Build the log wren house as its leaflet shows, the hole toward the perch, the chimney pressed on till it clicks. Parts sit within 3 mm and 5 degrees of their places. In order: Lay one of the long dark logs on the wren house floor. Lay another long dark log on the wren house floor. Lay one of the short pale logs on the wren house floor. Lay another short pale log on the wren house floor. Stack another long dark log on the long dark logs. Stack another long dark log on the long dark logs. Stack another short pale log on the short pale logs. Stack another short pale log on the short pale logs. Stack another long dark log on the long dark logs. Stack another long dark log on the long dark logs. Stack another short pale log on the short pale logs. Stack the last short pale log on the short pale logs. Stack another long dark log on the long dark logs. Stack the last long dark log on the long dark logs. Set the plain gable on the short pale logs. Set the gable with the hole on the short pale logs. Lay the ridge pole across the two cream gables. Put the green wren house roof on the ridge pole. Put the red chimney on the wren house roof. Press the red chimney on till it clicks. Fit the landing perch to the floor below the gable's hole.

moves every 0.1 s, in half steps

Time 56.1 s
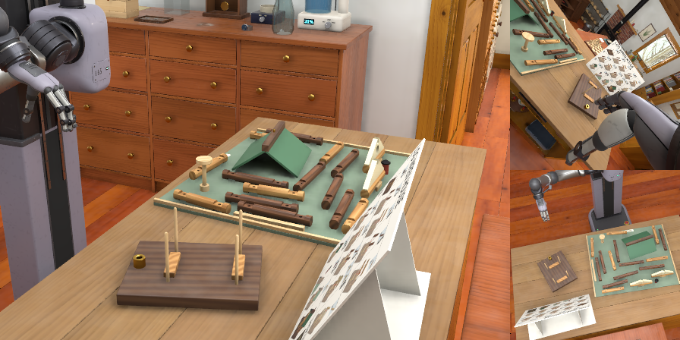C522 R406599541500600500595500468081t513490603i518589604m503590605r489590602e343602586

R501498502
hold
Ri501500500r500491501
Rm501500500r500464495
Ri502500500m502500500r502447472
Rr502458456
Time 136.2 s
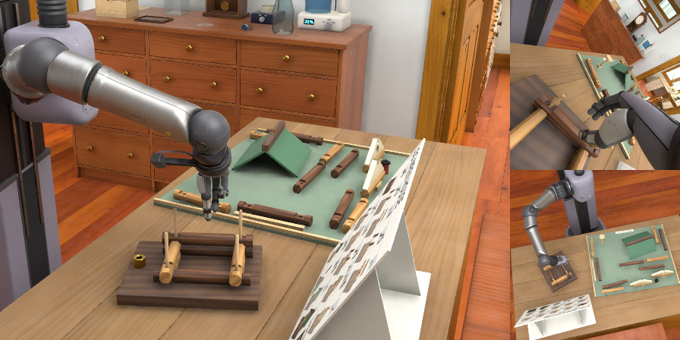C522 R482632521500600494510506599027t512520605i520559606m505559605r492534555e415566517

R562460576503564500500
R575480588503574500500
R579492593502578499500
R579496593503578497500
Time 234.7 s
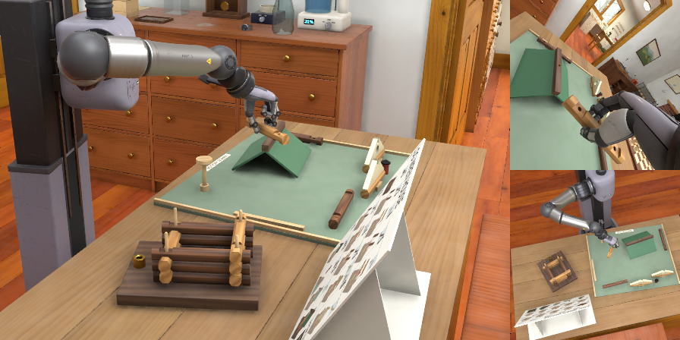C522 R505621598511599506584488552016t512524604i520552605m505553605r491536547e422568539

B494468432
B495471439
B496476449
B498482463
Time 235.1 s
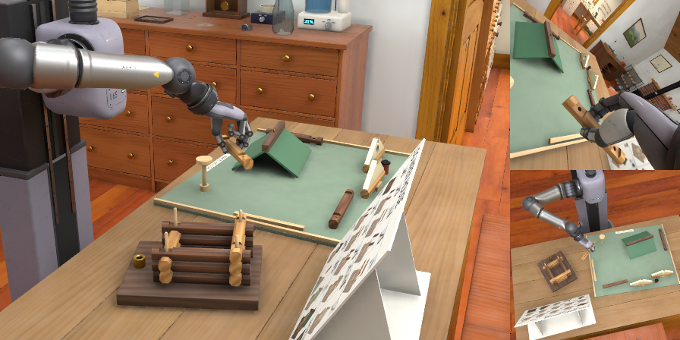C522 R489621566512599504592488536016t512524604i520552605m505553605r491536547e397568524

B499490479
hold
hold
hold
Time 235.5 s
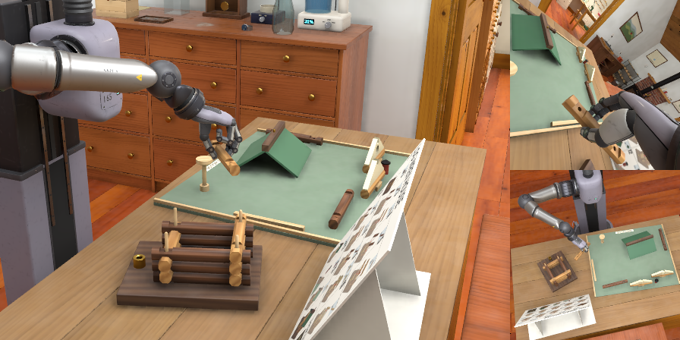C522 R486621561512599503594488533016t512524604i520552605m505553605r491536547e392568521

hold
hold
R487498475500506500500
R477498447500512500500
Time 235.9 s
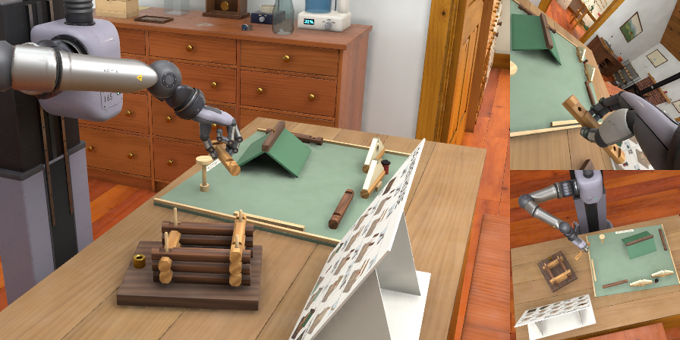C522 R485621560512599503594488532016t512524604i520552605m505553605r491536547e391568521

R461498408500520500500
R449500381500526500500
R441500365500532500500
R440500361500532500500
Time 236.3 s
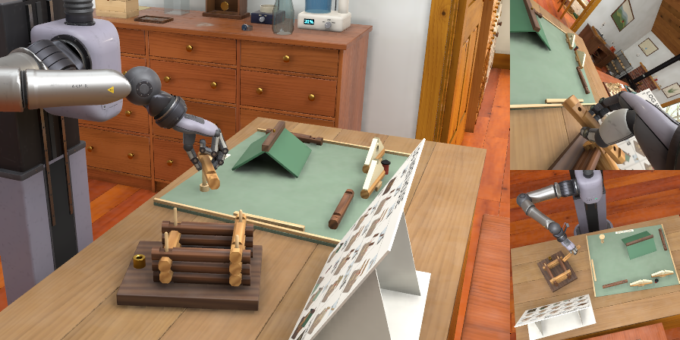C522 R478620542513599502597487519016t512524604i520552605m505553605r491536547e377580521

R440504361498532501500
R443508368498530501500
R453520389498528501500
R463530414497522500500
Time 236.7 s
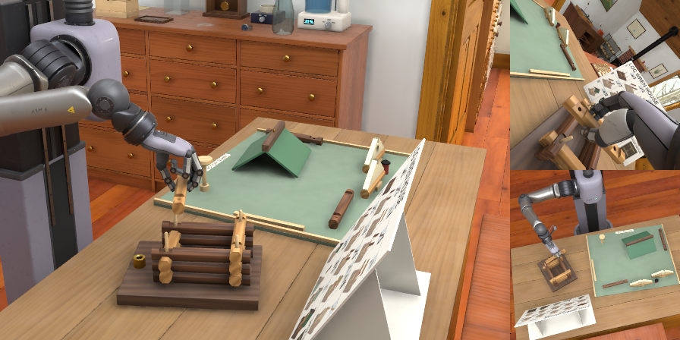C522 R468622519513599500599487501016t512524604i520552605m505553605r491536547e367594524

R479538450498514501500
R491538476
R498528494
hold
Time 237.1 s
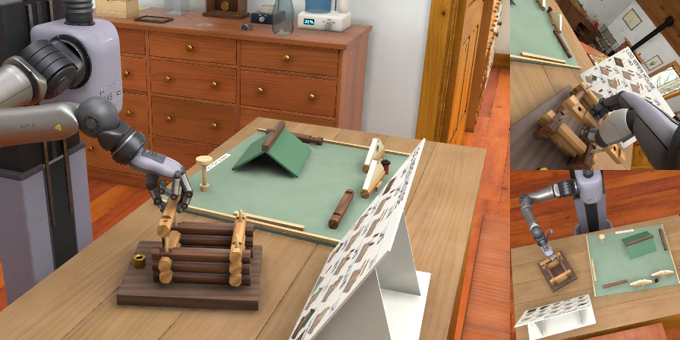C522 R466628512512599499599488495016t512524604i520552605m505553605r491536547e365597525

hold
hold
hold
R503498503502500499500
R504498505506502498500
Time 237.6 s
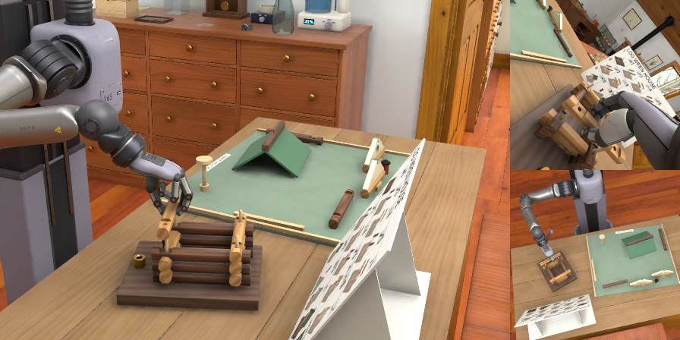C522 R466629512513599499599487495016t512524604i520552605m505553605r491536547e365598525

R505500503507502496500
R503502503
R501506502503500500500
R500508503
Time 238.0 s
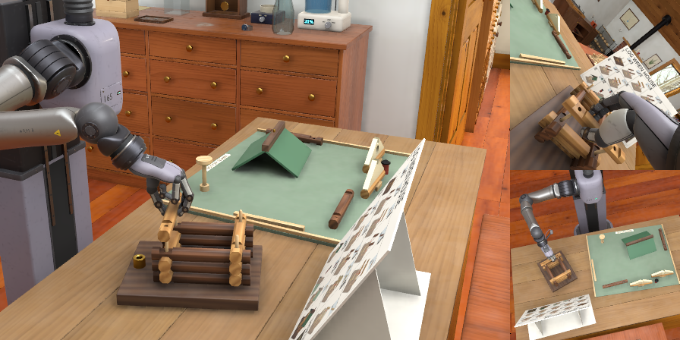C522 R466630513514599502599487494016t512524604i520552605m505553605r491536547e365598525

R501510502498500501500
R501510504493500501500
R501508504492500499500
hold
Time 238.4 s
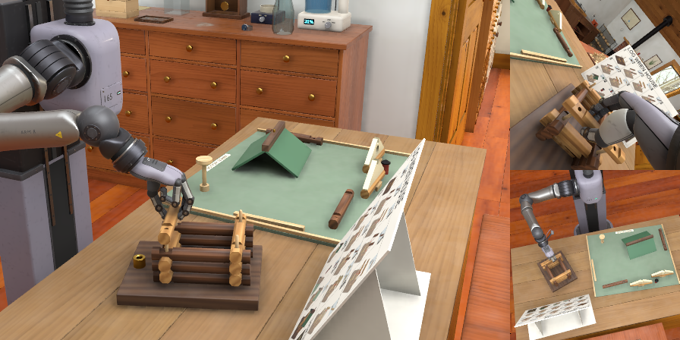C522 R466631513514599499599486494016t512524604i520552605m505553605r491536547e365598525

R501500502497500500500
hold
hold
hold
R500510503
